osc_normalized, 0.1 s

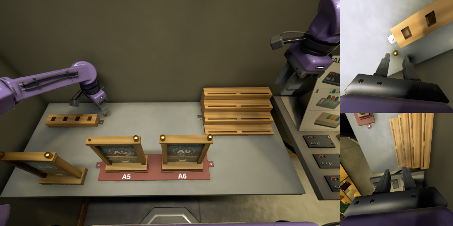R 468 -346 303, 0 0 -100, 100 -1 0, 34. L 586 299 51, 0 0 -100, 65 76 0, 37. Head -1 54. Camera 123 -1 656, 58 -1 -81, -2 -100 0

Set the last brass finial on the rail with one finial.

[0.000, 0.000, 0.000, 0.000, 0.000, 0.000, 0.28, -0.003, -0.007, -0.055, 0.000, 0.000, 0.000, 0.22, 0.000, 0.000]
